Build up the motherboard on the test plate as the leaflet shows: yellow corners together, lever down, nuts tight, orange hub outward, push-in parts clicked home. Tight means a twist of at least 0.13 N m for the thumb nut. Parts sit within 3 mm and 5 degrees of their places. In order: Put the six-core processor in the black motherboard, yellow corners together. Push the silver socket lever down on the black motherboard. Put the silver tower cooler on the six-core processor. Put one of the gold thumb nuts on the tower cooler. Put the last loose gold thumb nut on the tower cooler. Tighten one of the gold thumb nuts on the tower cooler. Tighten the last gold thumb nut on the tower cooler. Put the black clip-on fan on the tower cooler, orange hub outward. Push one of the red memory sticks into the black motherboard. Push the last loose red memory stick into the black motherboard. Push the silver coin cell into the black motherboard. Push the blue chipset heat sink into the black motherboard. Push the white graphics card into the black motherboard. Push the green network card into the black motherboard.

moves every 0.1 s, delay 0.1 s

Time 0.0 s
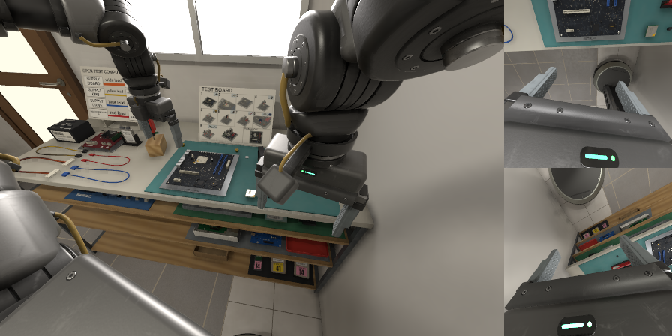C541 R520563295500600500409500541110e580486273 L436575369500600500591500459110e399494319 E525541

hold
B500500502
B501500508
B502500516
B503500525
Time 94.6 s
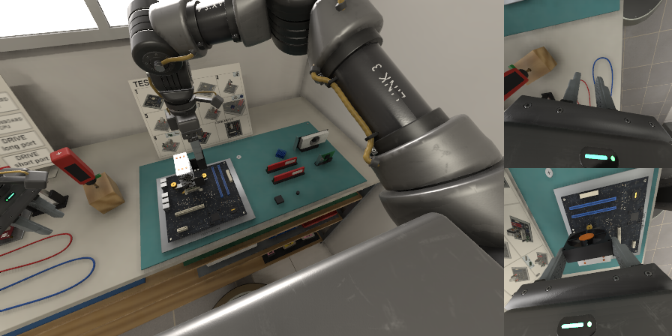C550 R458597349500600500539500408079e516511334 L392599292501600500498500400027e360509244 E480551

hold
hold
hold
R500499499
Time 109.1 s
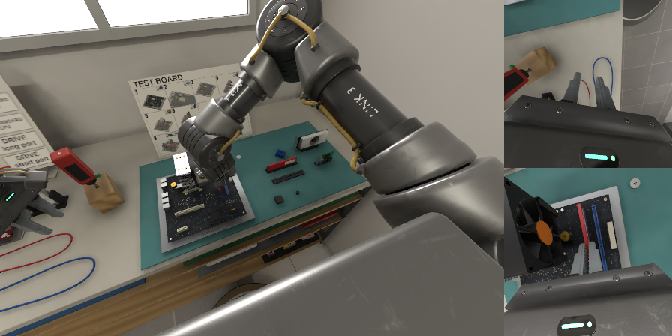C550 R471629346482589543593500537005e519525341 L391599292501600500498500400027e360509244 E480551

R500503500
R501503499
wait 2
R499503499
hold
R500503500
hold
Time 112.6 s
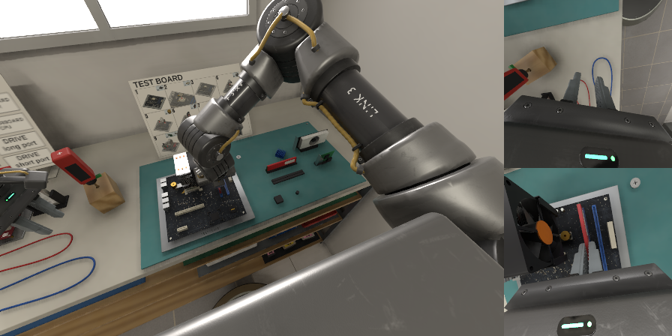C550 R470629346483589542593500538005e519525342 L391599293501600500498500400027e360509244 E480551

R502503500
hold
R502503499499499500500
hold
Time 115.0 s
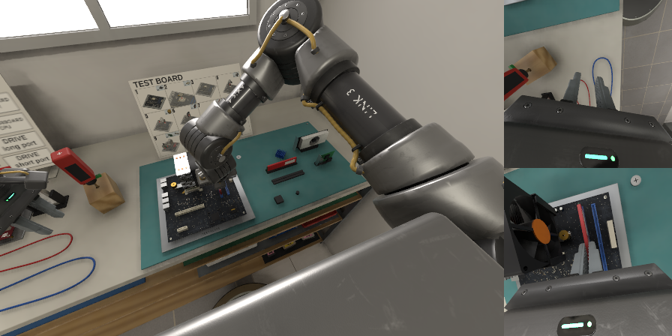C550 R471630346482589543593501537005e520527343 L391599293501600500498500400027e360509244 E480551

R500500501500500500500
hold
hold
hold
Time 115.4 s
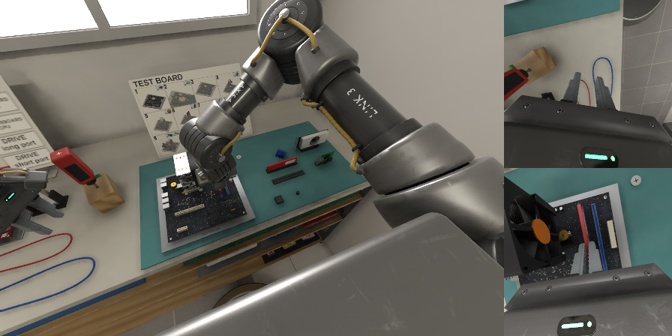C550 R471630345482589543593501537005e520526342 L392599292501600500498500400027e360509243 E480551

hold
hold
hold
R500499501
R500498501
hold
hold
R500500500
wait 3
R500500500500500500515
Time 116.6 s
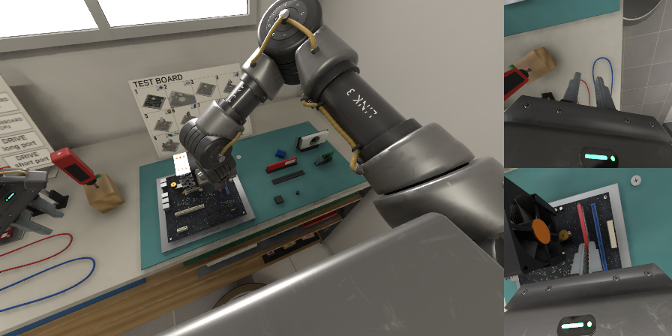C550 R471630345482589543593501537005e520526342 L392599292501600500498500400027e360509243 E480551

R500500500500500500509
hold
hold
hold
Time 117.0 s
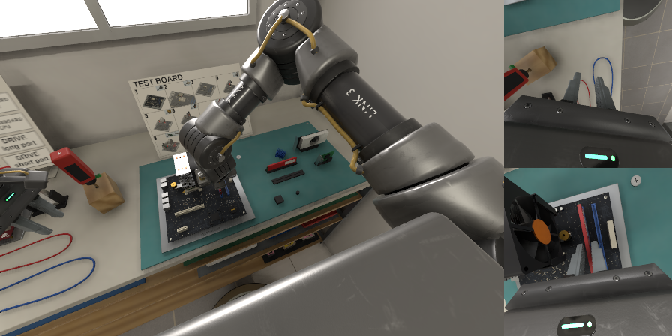C550 R471630345482589543593501537014e520526342 L392599292501600500498500400027e360509243 E480551

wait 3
R500492500
R501483501500501500500
R507478504499505500500
R516479507497511499512
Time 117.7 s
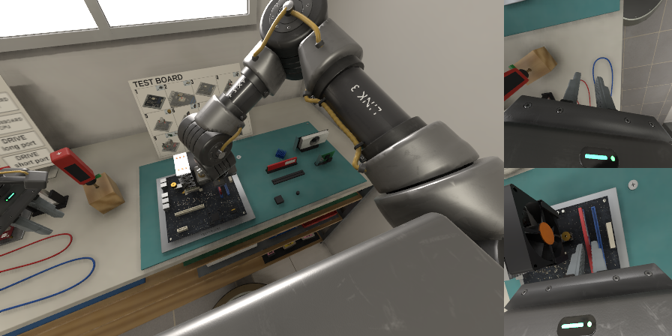C550 R472625346483589543594501535014e521522341 L392599292501600500498500400027e360509243 E480551

R532489513493522498500
R546499518490532498500
R554506520488538499500e535502514
R554507520488539501500e541504515
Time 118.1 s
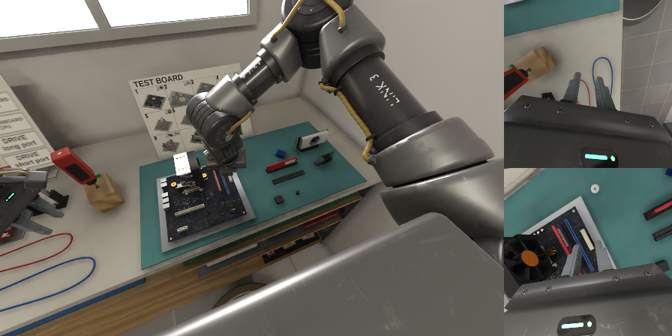C550 R488623352500594535600501497026e532520345 L392599292501600500498500400027e360509243 E480551

R554507520488539502500e547507515
R553507519488539503500e552509514
R552507519489538505500
R551506520490539506500
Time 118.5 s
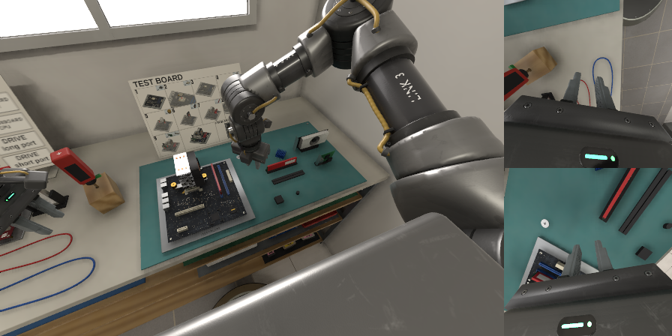C550 R508626360509598516584501446026e553523351 L392599292501600500498500400027e360509243 E480551

R550507520491539507500
R549506519492538508500
R541505516494532508500
R531503513496524507500
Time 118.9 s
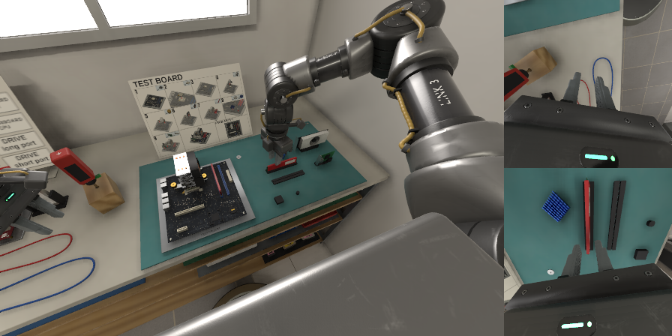C550 R527628368503600501547500412026e577529351 L391599292501600500498500400027e360509243 E480551

R516502507498513504500
R505501503500505501500
hold
hold
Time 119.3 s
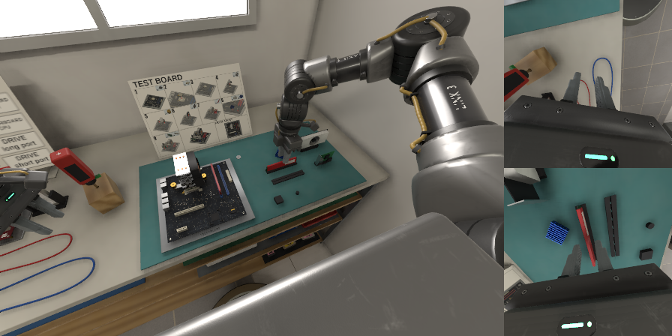C550 R531629370500600500536500407026e583531351 L392599292501600500498500400027e360509243 E480551

hold
hold
R500504500500499500500
R499509500500498500500e497502501
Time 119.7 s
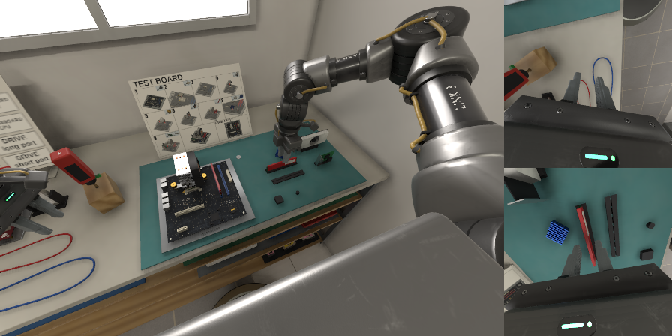C550 R531629370500600500537500407026e582531351 L391599292501600500498500400027e360509243 E480551

R499514500
R499516500
R500513499
R500508499
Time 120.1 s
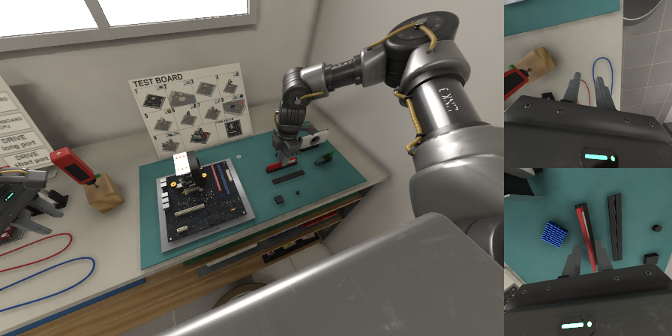C550 R531635369500600500538500408026e581534352 L392598292501600500498500400027e360509243 E480551

R500503500
hold
hold
R500500500500500500474
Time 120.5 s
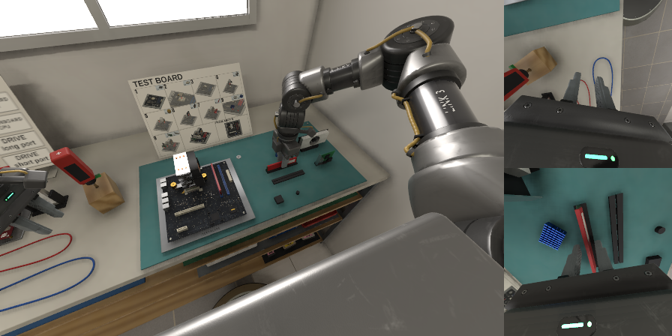C550 R531635370500600500538500408026e581535352 L392598292501600500498500400027e360509243 E480551

hold
hold
hold
hold
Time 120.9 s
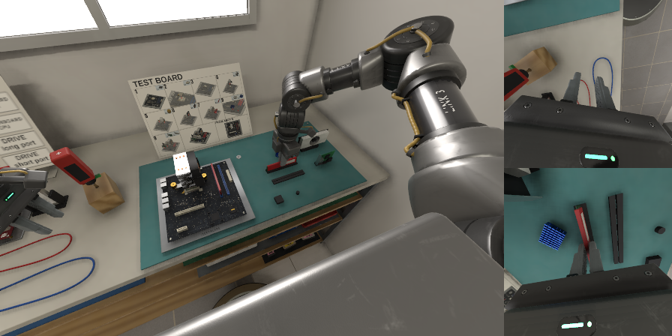C550 R531636369500600500538500408005e581535352 L391598292501600500498500400027e360509243 E480551

hold
hold
hold
R500489501
R497479500501498500500
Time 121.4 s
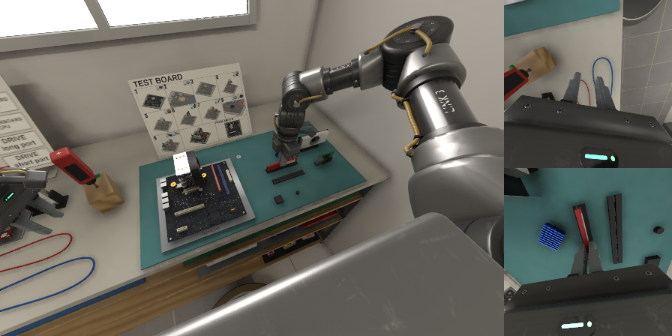C550 R531635369500600499538499408005e581534352 L391598292501600500498500400027e360509243 E480551

R485479496501488500500
R470488489500476500500
R455492485500465500500e460489504
R446492482500458500500e449486502
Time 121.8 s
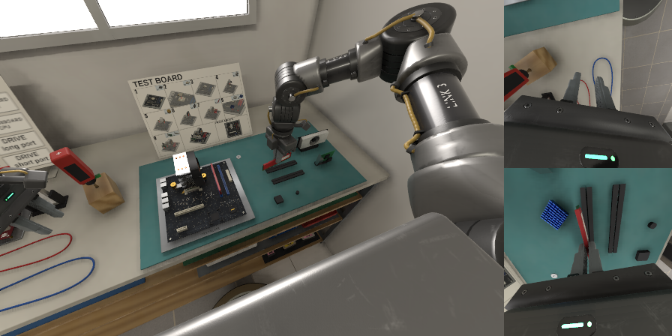C550 R521629366500600500562500422005e573529352 L391598292501600500498500400027e360509243 E480551

R442491480500454500500
R442491479500453500500
R442491479500453500500
R442491480500453500500
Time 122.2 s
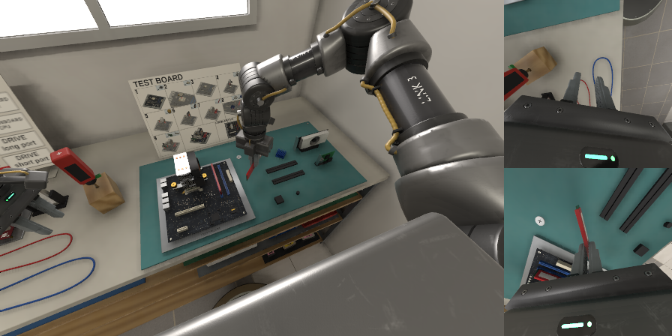C550 R498625358500600500597500474005e551525351 L392599292501600500498500400027e360509243 E480551

R442492480500453501500e445489486
R446494481500456501500
R461504486501468501500
R478513492501482501500
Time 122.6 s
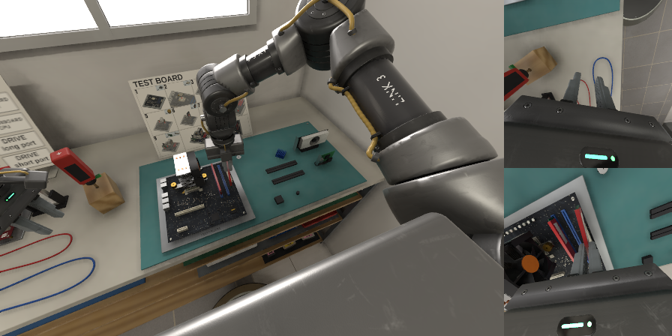C550 R478624351500600501595500532005e531522346 L392599292501600500498500400027e360509244 E480551

R493513497
R499506500
R500500501500500500500
hold
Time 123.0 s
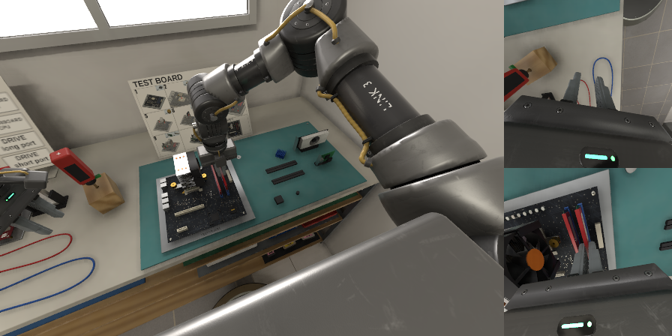C550 R475627350499600501593501537005e528524345 L391599292501600500498500400027e360509243 E480551

R500499499
hold
hold
hold
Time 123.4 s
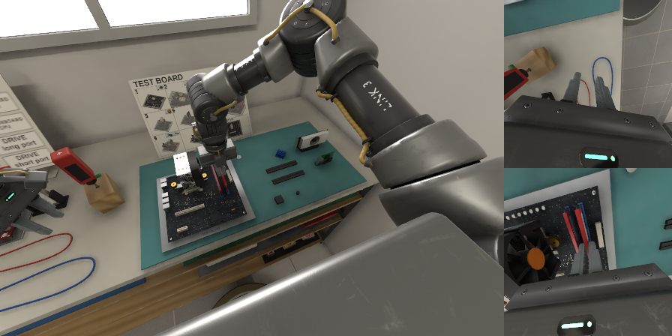C550 R475627350500600501593500537005e528524345 L392599292501600500498500400027e360509243 E480551

hold
R500500500
R501502500499500500500
R502504499
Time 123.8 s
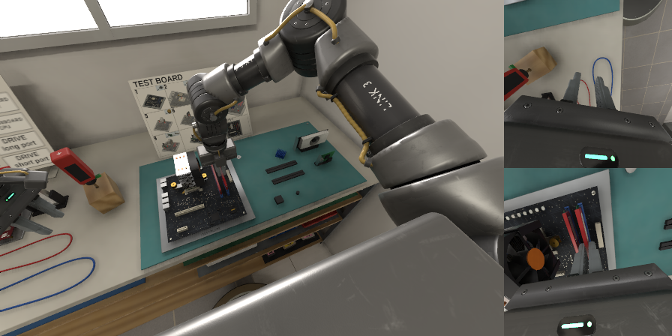C550 R475627350500600500593500537005e529524345 L392599292501600500498500400027e360509243 E480551

R502505499499501500500
R501504500
R500504500
R500505500
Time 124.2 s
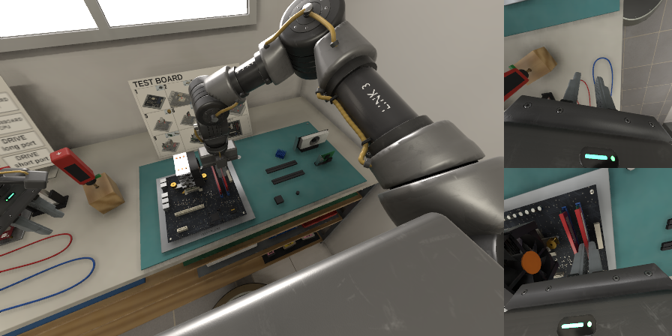C550 R476629350500600499593501536005e529526346 L391599292501600500498500400027e360509243 E480551

R500506500
R500506500
R500507500
R500506501
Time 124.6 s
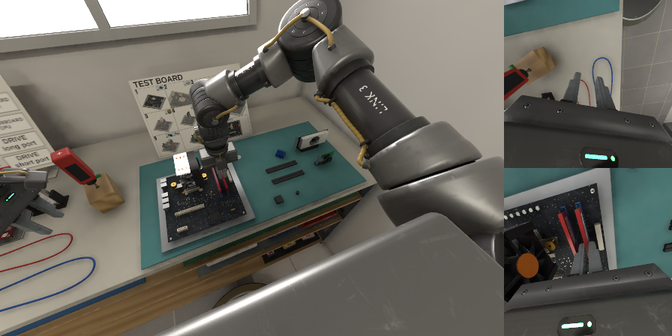C550 R476631350500600500593501537005e528527346 L391599292501600500498500400027e360509244 E480551

hold
hold
hold
R500502500
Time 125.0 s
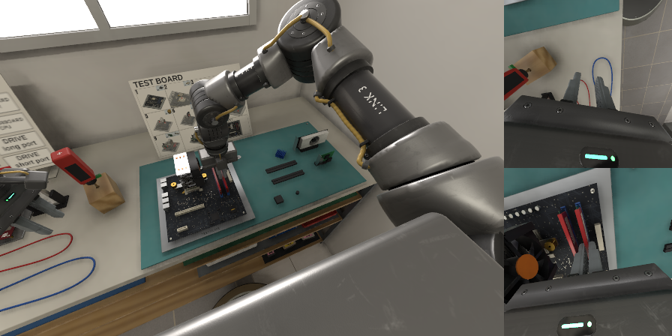C550 R476631350500600500593501537005e528527347 L391599293501600500498500400027e360509244 E480551

R500500500
R500499500
R500497500
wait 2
R500500500
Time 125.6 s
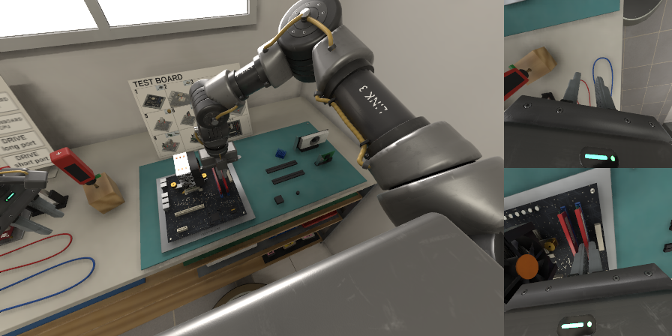C550 R476631349500600499593500537005e528527346 L392599292501600500498500400027e360509243 E480551

hold
hold
hold
R500500500500500500515
R500500500500500500509
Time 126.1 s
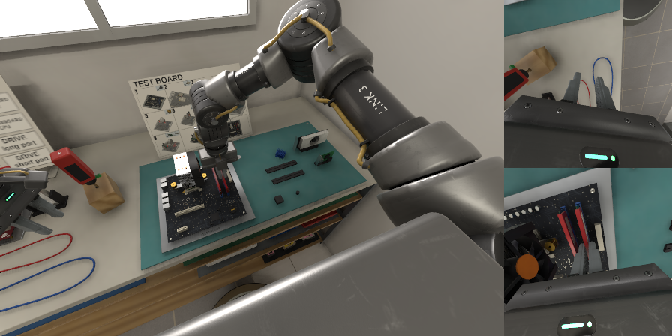C550 R476631350500600499593500537005e528527346 L392599292501600500498500400027e360509243 E480551

hold
hold
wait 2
R500490500
R501481501500501500500
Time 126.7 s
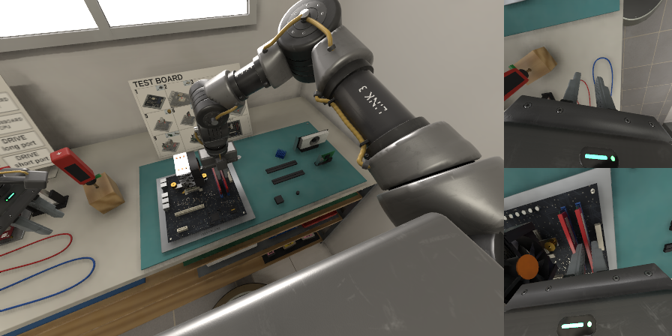C550 R476631350500600499593500537014e528527346 L392599292501600500498500400027e360509243 E480551

R503476507500506500500
R506480514500513500522
R510490528500525500500
R515503540500536500500
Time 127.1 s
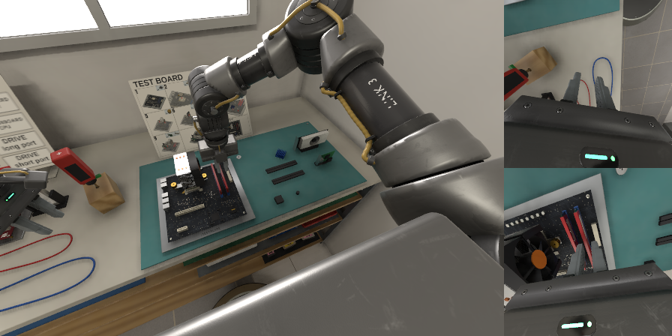C550 R477622354500600500597501525022e532523347 L392599292501600500498500400027e360509244 E480551

R518511547500542499500
R519512549500543500500
R518513546501543500500
R517514542501541500500
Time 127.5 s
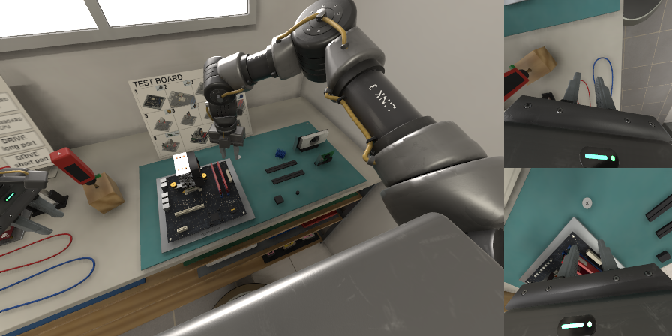C550 R484626372500600499595500469036e537532350 L392599292501600500498500400027e360509243 E480551

R512517530501528499500e498520503
R507519517500514499500e495515501
R502514506
R500506502501501500500
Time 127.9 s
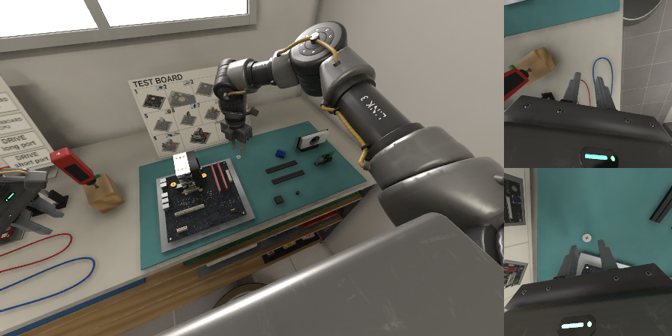C550 R488633382500600499579499439036e535538351 L391599292501600500498500400027e360509243 E480551

hold
hold
hold
hold
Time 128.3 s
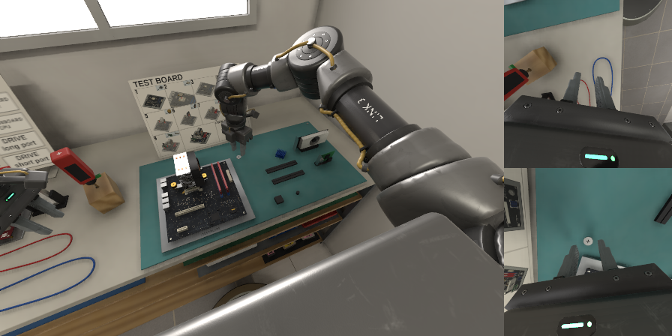C550 R488633383500600500579500439036e535538351 L391599292501600500498500400027e360509243 E480551

R499505499
R498511498
R499516498499500501500
R500517499
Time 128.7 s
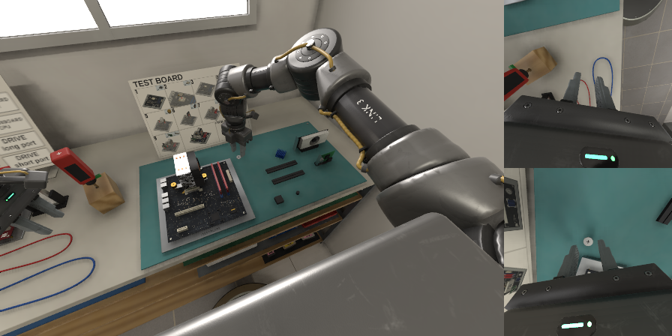C550 R488636382500600500579500439036e535541351 L392599292501600500498500400027e360509243 E480551

R501513500
R500508500
hold
hold
